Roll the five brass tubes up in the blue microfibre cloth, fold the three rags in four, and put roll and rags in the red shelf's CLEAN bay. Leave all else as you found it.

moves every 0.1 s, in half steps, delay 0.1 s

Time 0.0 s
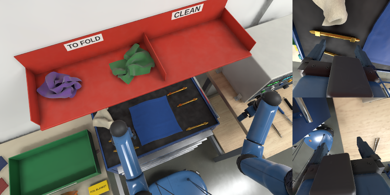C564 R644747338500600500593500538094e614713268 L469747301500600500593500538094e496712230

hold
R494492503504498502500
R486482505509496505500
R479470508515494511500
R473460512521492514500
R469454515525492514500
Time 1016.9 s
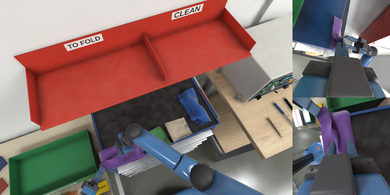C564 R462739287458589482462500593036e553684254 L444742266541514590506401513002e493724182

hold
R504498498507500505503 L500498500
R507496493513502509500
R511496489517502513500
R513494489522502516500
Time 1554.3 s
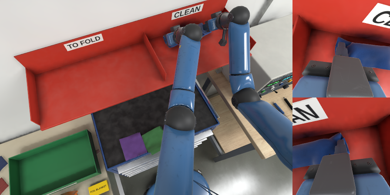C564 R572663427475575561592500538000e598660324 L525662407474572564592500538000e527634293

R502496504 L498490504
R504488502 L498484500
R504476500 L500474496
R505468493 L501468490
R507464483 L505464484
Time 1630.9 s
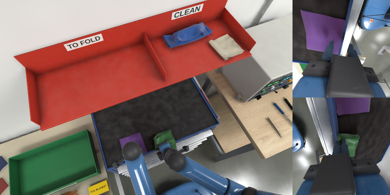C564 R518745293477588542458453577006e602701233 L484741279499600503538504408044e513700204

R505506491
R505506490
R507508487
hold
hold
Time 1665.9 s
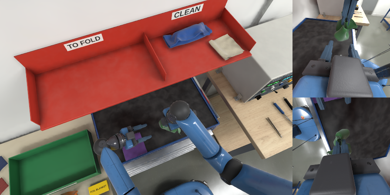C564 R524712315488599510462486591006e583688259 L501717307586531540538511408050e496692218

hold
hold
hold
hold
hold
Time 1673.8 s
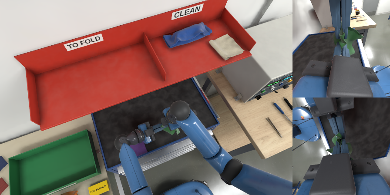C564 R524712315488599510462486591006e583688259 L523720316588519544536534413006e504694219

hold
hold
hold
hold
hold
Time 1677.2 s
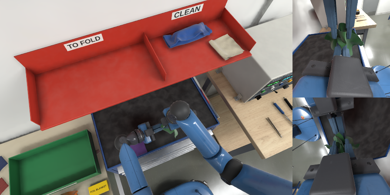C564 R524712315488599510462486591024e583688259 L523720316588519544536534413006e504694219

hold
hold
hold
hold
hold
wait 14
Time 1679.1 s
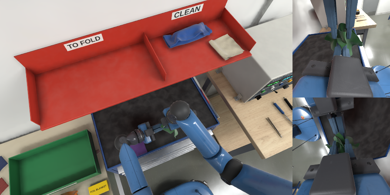C564 R524712315488599510462486591024e583688259 L523720316588519544536534413006e504694219

hold
hold
hold
R500498498
R502494498502500502500
R504490498505500506500
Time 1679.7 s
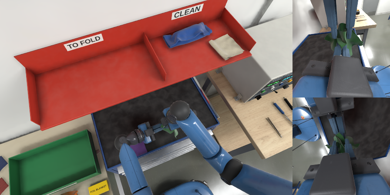C564 R524711315488599511462486591024e583688259 L523720316588519544536534413006e504694219

R506484497507500507500
R508480497507498509500
R508480497507498509500
R506480497509500509500
R506484497507500507500
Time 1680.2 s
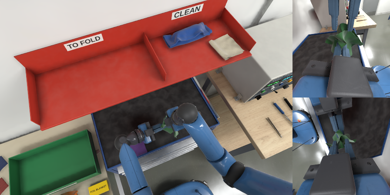C564 R526706314480597517463477590024e587690257 L523720316588519544536534413006e504694219

R504488498505498506500
hold
hold
R500500500
hold
hold
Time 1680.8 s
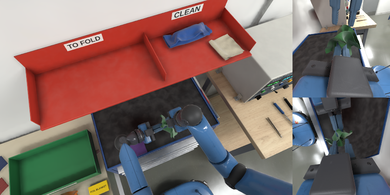C564 R526705314477595520463473589024e588692256 L523720316588519544536534413006e504694219

hold
hold
hold
hold
hold
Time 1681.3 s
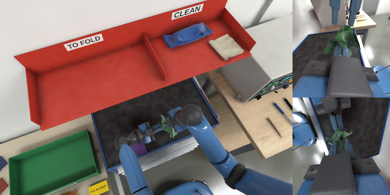C564 R527704314477595520463473589024e588691256 L523720316588519544536534413006e504694219

hold
hold
R506498499504498502500 L498498498499498506500
R512496499509496505500 L494494497493496513500
R518496498513494507500 L491492495490494521500
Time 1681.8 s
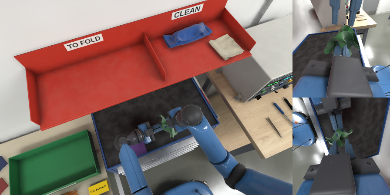C564 R527704314476595521463472588024e589692255 L523720316587521544536534413006e504694218

R522494498517492509500 L489490493488492525500
R524494498517490509500 L489488493486490525500
R524494498517490509500 L489488493486490525500
R522494498517492509500 L487488493486490527500
R522496498517492509500 L485488493486490527500
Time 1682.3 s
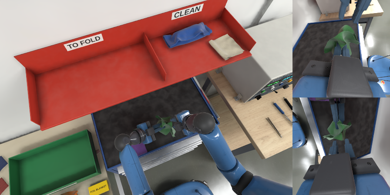C564 R533703314467589532459456580024e597697248 L520717314576545547536532412006e507697214

R522496498517490509500 L485488493486490525500
R522498498517490509500 L487490493486490525500
R519504492517490509500 L487490493486492527500
R515510489517490509500 L488492495486492527500
R513518487517490509500 L488492495486492527500
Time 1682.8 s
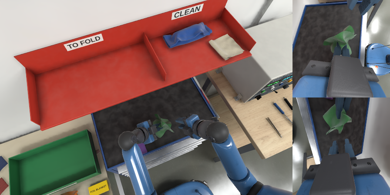C564 R538703313456580542456441568024e607701239 L516714312557569546536529411006e509697214

R511522485517490511500 L487494493486492527500
R511522485517490511500 L487494493486492525500
R513524485517490509500 L487494493486492525500
R513524483517490509500 L487492493486492527500
R511522483517492509500 L487492493486492527500
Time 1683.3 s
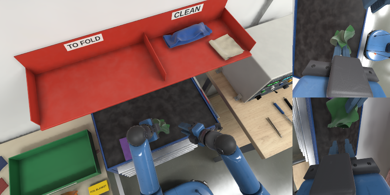C564 R542709309445568549456427553024e620703225 L512713311533586539536526411006e511696218

R511522483517490511500 L487492493486492527500
R511522485517490509500 L487492493486492527500
R509518487515492507500 L490494495488494523500
R507514489510494505500 L492496497491496515500
R503508494506498503500 L496498498497496508500
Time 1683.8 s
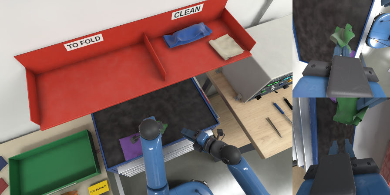C564 R545714305436555553458417536024e630702212 L508711309508595529537524410006e515694223

hold
hold
hold
hold
hold
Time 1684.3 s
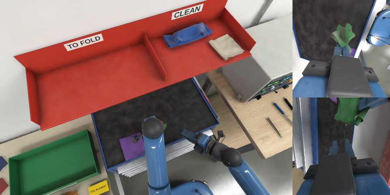C564 R545715304435553554459415534024e631701210 L508711309504596528537524410006e515693224

hold
hold
hold
hold
hold
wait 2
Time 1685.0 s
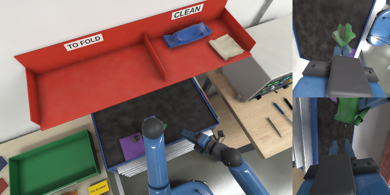C564 R545715304435553554459415534024e631701210 L508711309504596528537524410006e515693223

hold
hold
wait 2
L500494500502494500500
L502486500504486498500
L504482500506478497500
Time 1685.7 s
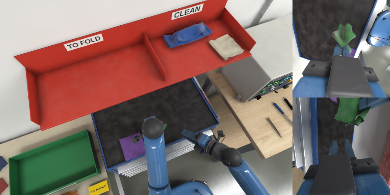C564 R545715304435553554459415534024e631701210 L508710309503596529540525412006e515693223

L504478500508474497500
L504476500510472497500
L504476500510470497500
L506478499510470497500
L504478500510470497500
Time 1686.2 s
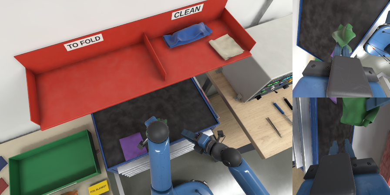C564 R545715304435553554459415534024e631701210 L509703309497593537563530428006e517694222

L504476500510472497500
L504476500510472497500
L502476500510470497500
L504476500510470497500
L504476500510472497500
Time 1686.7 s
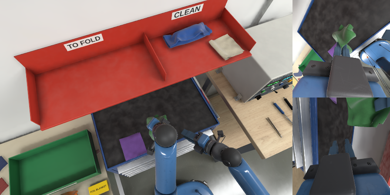C564 R545715304435553554459415534024e631701210 L510697309488589543581534452006e519695221

L504476500510472497500
L504474500511472493500
L506472501513474491500
L506470503515478489500
L507468505517478488500
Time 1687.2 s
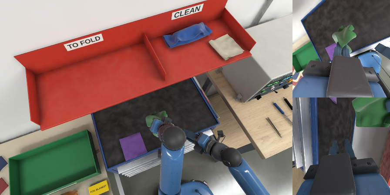C564 R545715304435553554459415534024e631701210 L511690309481585549592533479006e521694222

L507468505517478486500
L508468503517478486500
L508468503517478488500
L507468505519478488500
L507468505519476486500
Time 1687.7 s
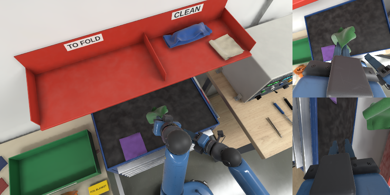C564 R545715304435553554459415534024e631701210 L513681310479578559597523504006e523694222

L506468503517476486500
L506466503517478488500
L507466505517478488500
L507466505517478486500
L509466505517478486500
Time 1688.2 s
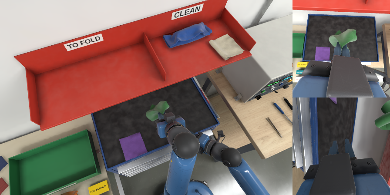C564 R545715304435553554459415534024e631701210 L515672312475570566596508529006e525693223

L511466507517480484500
L511464509517480482500
L513462513517482482500
L515464513515484483500
L509478507509490489500
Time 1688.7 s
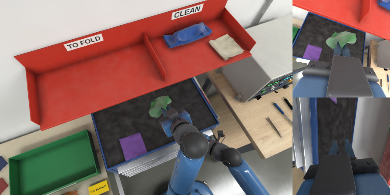C564 R545715304435553554459415534024e631701210 L518662314472564572588487546006e528691228

hold
L500498500
hold
hold
hold
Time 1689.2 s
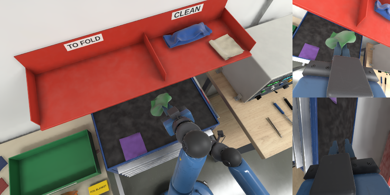C564 R545715304435553554459415534024e631701210 L519660315472563573586483548006e528690229

hold
L500500500500500498500
L500498500
L507484505505492491500
L513468511513486485500
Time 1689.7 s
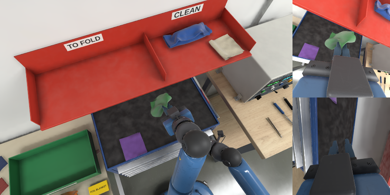C564 R545715304435553554459415534024e631701210 L519659315472563573585481549006e528690230

L515460515516482480500
L515460515516482480500
L517460515514482481500
L515462513514482479500
L513460513516482480500
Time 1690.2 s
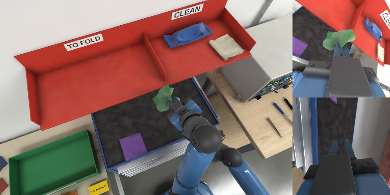C564 R545715304435553554459415534024e631701210 L524649319471557577571459558006e532685236

L515460513516482480500
L517460515516484480500
L515460515516484480500
L514462517514482479500
L514466521512482479500
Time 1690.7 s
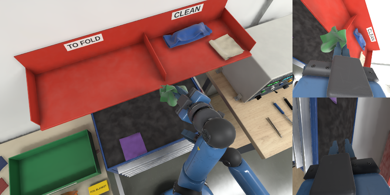C564 R545715304435553554459415534024e631701210 L528638323468551580550438560006e537680241

L512470527510484477500
L511474533508484475500
L511476535506484475500
L511476535506484475500
L513476535508484473500
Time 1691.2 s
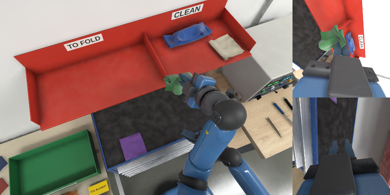C564 R545715304435553554459415534024e631701210 L531630332467553578524425561006e540671249

L513478535508484473500
L511476535506484475500
L511476535506484475500
L511476535506482475500
L511478535506484475500
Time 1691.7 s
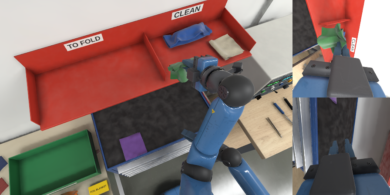C564 R545715304435553554459415534024e631701210 L534624342467556576494419558006e542660257

L507484537502488478500
L500492542499492484500
L490502549493496491500
L485510552489498493500
L481512554489500493500
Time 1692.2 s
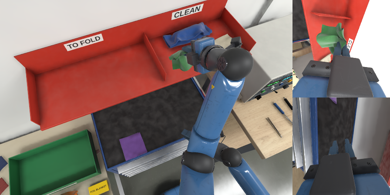C564 R545715304435553554459415534024e631701210 L534622355470563572476422558006e541649264

L481512554490502495500
L483512552488502495500
L485512552488502495500
L486510543492500497500
L489508531494500497500
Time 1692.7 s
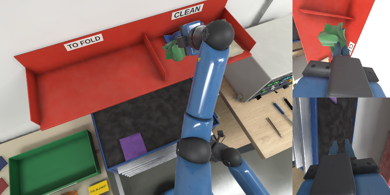C564 R545715304435553554459415534024e631701210 L529626369473572564472431567006e535634270

L495504516
hold
L500498500
hold
hold
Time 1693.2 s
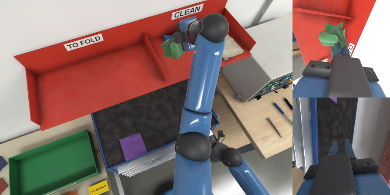C564 R545715304435553554459415534024e631701210 L528627373474574562472433568006e534629271

hold
hold
hold
hold
hold
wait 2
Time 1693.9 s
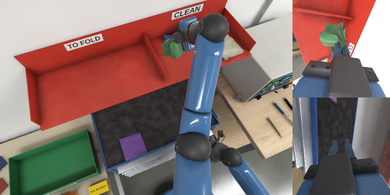C564 R545715304435553554459415534024e631701210 L528627373474574562472433568006e534629271

L498502502506500503500
L497506506513500507500
L495512510519500508500
L493514513523500510500
L495516510525500510500
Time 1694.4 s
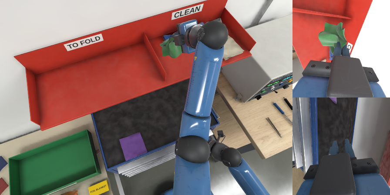C564 R545715304435553554459415534024e631701210 L527628374471567569475426562006e534635270

L495516510523500510500
L497520508521500508500
L497522506519500506500
L497522506519500506500
L497520506517500507500
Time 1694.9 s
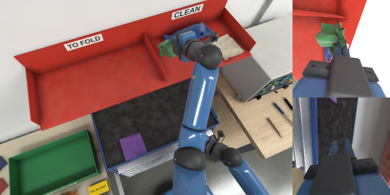C564 R545715304435553554459415534024e631701210 L526634377466549581481413545006e535650264

L496518504515500507500
L498512502510500505500
L500508502
hold
hold
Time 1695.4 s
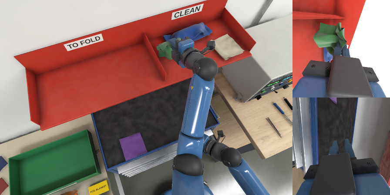C564 R545715304435553554459415534024e631701210 L525638378464538585486407535006e534657261

hold
L498498498
hold
hold
hold
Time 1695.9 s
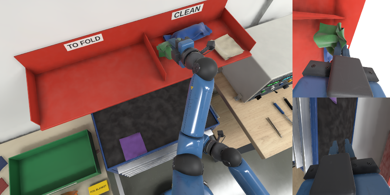C564 R545715304435553554459415534024e631701210 L525638378464538585486408535006e534657261

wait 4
L498502502502500500500
L495502507
L491504511
L489504511
L491508511
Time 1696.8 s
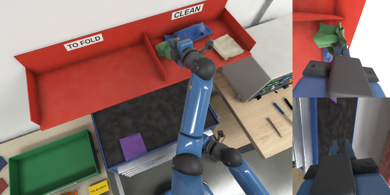C564 R545715304435553554459415534024e631701210 L524638380464537586486407535006e534656261

L493508509
L496510502
L500514496
L501516492
L503516492
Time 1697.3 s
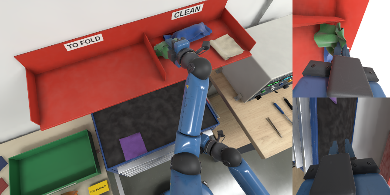C564 R545715304435553554459415534024e631701210 L522642381464537586486407535006e533657261

L505518490
L507516485
L508516481
L510516479
L510514477
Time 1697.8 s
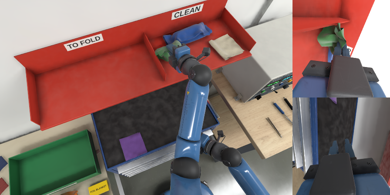C564 R545715304435553554459415534024e631701210 L524646378464537586486407535006e533662258

L510516477
L510516477
L510516479
L509512483
L507508487
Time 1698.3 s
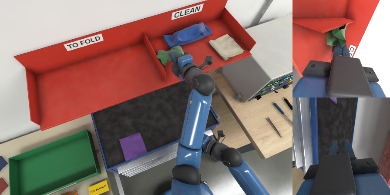C564 R545715304435553554459415534024e631701210 L527651371464537586486407534006e534668253

L503504492
hold
hold
hold
hold
L504502498
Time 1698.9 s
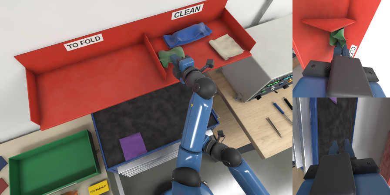C564 R545715304435553554459415534024e631701210 L527652370464537586486407535006e535670252

L508506495
L512510495
L513510493498500500500
L515512493498500498500
L515512493498500498500
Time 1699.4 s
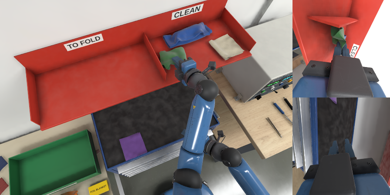C564 R545715304435553554459415534024e631701210 L530654368464538585486408535006e536671250

L515512491
L515512491498500500500
L513514491496500498500
L513512491496500498500
L513512489496500498500
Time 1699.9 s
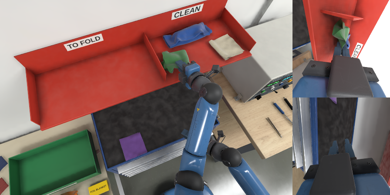C564 R545715304435553554459415534024e631701210 L534658366465541584484409538006e538672249

L513512487496500496500
L513512489494500497500
L513512489494500499500
L509510489496500498500
L507506493
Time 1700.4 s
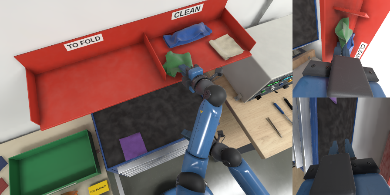C564 R545715304435553554459415534024e631701210 L538662363466546582483411542006e539673248

L504504496498500500500
hold
hold
hold
hold
